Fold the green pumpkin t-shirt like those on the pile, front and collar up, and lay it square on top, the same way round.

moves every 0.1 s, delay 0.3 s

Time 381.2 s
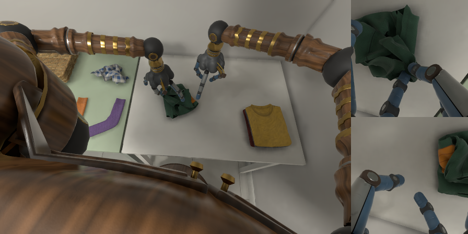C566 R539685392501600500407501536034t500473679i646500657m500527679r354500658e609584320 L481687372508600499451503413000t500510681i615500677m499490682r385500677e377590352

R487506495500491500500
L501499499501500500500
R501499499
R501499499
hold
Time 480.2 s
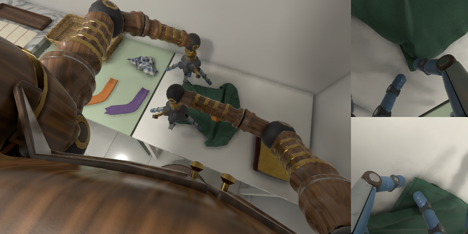C566 R497720342499600499537501593030t500475679i646500658m500525679r354500658e589642294 L517720418500600500463500407027t500524679i646500658m500477679r354500658e441591376

hold
hold
hold
R501500499 L500499499
hold
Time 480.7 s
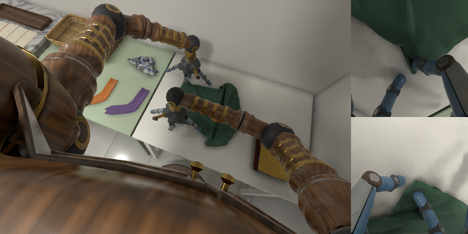C566 R497722342499600500537500593030t500475679i646500658m500525679r354500658e589643293 L518722418500600500463500407026t500523679i646500658m500477679r354500658e442593376

R501500499
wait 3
R501500499
R501502499 L500500499
R501503499
R500502498 L501500498
R500502498
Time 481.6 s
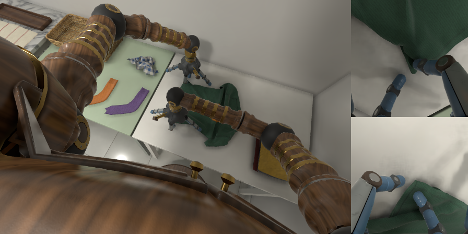C566 R497723342499600500537500593030t500475679i646500658m500525679r354500658e589644293 L518723418500600500463500407026t500523679i646500658m500477679r354500658e442593376

R501502499 L500500499
R501502499 L500500499
R501503499t500503500m500497500 Lt500497500m500503500
Rt500505500m500496500 Lt500495500m500505500
R500502499t500505500m500496501 L500499498t500495500m500505500
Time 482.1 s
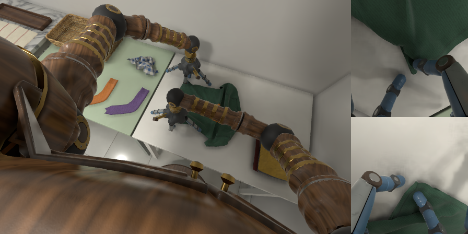C566 R497724342499600500537500593029t500475679i646500658m500524679r354500658e589644292 L518723419500600500463500407026t500523679i646500658m500477679r354500658e442594376

Rt500505500m500497501 Lt500495500m500506500
Rt500505500m500497501 Lt500495500m500506500
Rt500505500m500497501 Lt500495500m500506500
Rt500505500m500497501 Lt500494500m500506500
Rt500505500m500497501 Lt500494499m500506499
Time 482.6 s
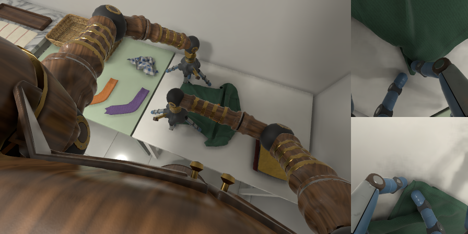C566 R497725343499600501537499593018t500481679i646500658m500519678r354500658e588644292 L518723418500600500463500407017t500518679i646500658m500481679r354500658e442594376

Rt500505500m500497501 Lt500494499m500507499
Rt500505500m500497501 L500500499t500495500m500507501
R501503498t500505500m500497501 Lt500495500m500507501
Rt500506499m500501500 L501500498t500493500m500508499
R501503498t500505499m500498499 L501500498t500490494i498500502m500519491r502500501
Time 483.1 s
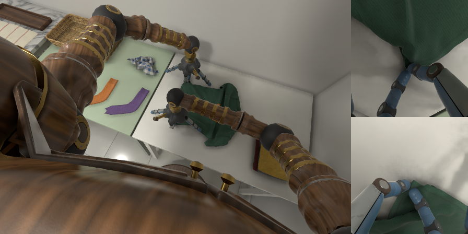C566 R497725343499600501537500593002t500489679i646500658m500511678r354500658e588644292 L518723418500600500463500407000t500509679i646500658m500490680r354500658e442594376

Rt500512493i498500502m500485492r502500502 Lt500480486i494500505m500535479r505500505
Rt500520486i494500505m500472482r506500505 L500501499t500474480i493500506m500545469r508500506
R501503499t500526481i491500508m500464474r509500508 Li492500506r508500506
Ri492500507r508500507 Li492500506r508500506
Ri492500506r508500506 Li492500506r508500506
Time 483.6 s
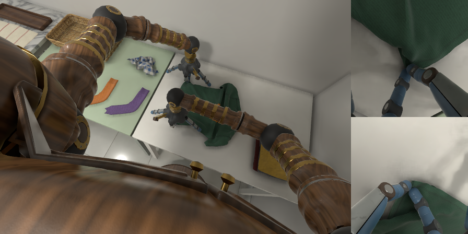C566 R497724343499600501537500593000t500492680i646500658m500511679r355500658e589644293 L518724419500600500463500407000t500506680i644500660m500493683r357500660e442594376

R501502499i492500505r508500505 Li492500505r508500505
Ri495500504 L500501498i492500505r508500505
R501502500r501500500 Li492500505r508500505
R501503500i502500499 L500500497i492500505r508500505
Li493500504r508500504
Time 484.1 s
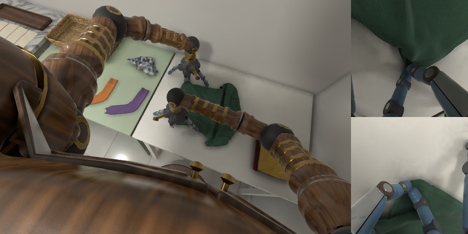C566 R497724343499600500537500593000t500492680i630500670m500510678r370500670e589644293 L518724418500600500463500407000t500506680i631500669m500494682r369500669e442594375

R502502501 L500501498i496500502
L500501498r504500502
Rr494500496 Li498500500r503500501
R501503500
Li497500501
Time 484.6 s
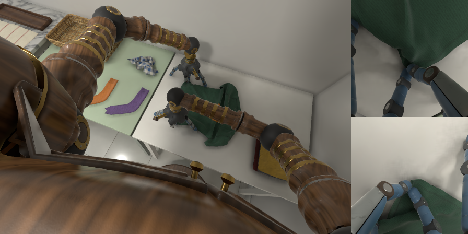C566 R497725343499600500537500593000t500492680i628500672m500510678r377500675e589644293 L518724418501600500463500407000t500506680i620500675m500494682r381500676e442594376

Li497500501
R501502500
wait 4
R499498499 L499497499
R497494499 L498493501
R495489499500499499500 L497488503500500501500
R494486499 L497485502
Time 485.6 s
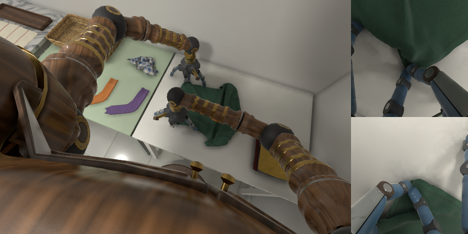C566 R497724344499600500537500593000t500492680i628500672m500510678r376500674e588644293 L518724418501600500463500407000t500506680i615500677m500494682r384500677e442594376

R494486499 L498486502
R496489499 L498489502
R498494499 L499494500
R500498499 Lt500499499i511500495m500500497r489500495
Li519500490r481500490
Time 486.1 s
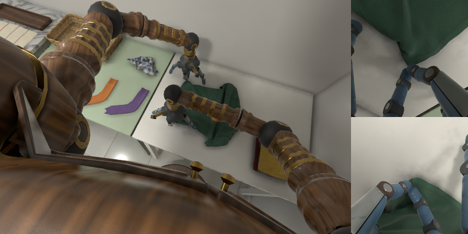C566 R495719343500600500537500593000t500492680i628500672m500510678r376500674e587643295 L516719419500600500463500407000t500506680i615500677m500494682r384500677e440591376

Lt500499499i522500487r479500487
Lt500495497i514500491m500510493r487500491
Lt500494496i495500503m500513492r505500503
R500499499 Lt500496497i492500506m500510494r508500505
L501498499t500499499i494500504m500506496r508500505
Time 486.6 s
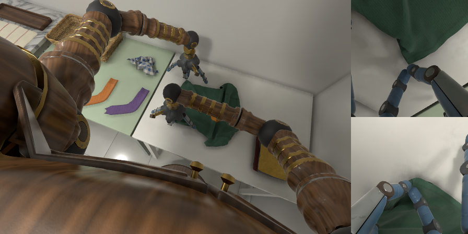C566 R494718343500600500537500593000t500492680i628500672m500510679r376500674e586642295 L516718420500600500463500407000t500506679i633500668m500490682r367500668e439590376

R500499499 Li501500499r499500499
R500499498 Li504500497m500507496r495500497
Lt500498499i503500497
Li501500499r498500499
Lr501500501
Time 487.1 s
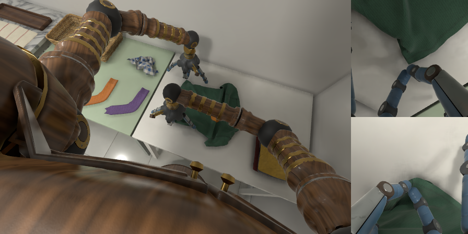C566 R494718343500600500537500593000t500492680i628500672m500510679r376500674e586642295 L516717420500600500463500407000t500506678i630500670m500490680r371500670e439590376

hold
Lt500499498i499500501
Lm500507496
hold
Lt500498499r501500500
hold
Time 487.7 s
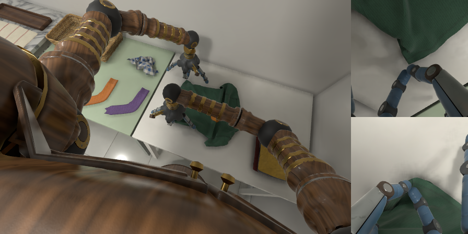C566 R494718343500600500537500593000t500492680i628500672m500510679r376500674e586642295 L516717420500600500463500407000t500506678i633500668m500491680r367500668e439590376

Lt500498499i499500500m500505497
hold
hold
Lt500499499
hold
hold
hold
hold
hold
hold
hold
hold
hold
Lt500499499
hold
Lm500504497
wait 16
L501499497t500500499i501500500m500504498
L502499495t500507501i505500497m500496499r496500497
L502500494t500517502i509500494m500483501r490500493
L502500495t500521501i512500491m500475501r487500490
